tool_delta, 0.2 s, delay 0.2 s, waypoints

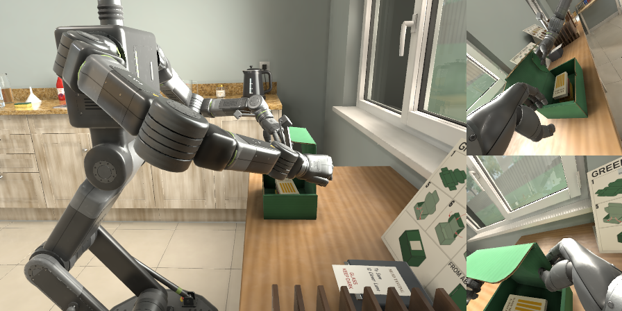R 217 311 867, 9 49 87, 100 -1 -9, 0, tips 16 42 120, 17 57 124, 3 58 125, -12 59 120, -27 55 109. L 145 339 1114, 14 95 -28, -38 32 87, 43, tips 14 -17 125, 21 -76 126, 4 -75 125, -13 -76 122, -27 -79 109. Base. Camera 1216, -1 29 96, 100 3 0

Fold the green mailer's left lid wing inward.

R489497506501499502499t504528484i503479490m501489495r500498499l500500500 L473511495511514470501t500500500i500500500m500500500r500500500 B500500500
